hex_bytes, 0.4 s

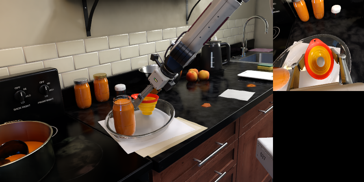R 9 327 928, -52 73 45, 65 -1 76, 90. Camera 409, -2 30 95, 100 7 0

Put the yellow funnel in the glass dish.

7957FE876800800800641
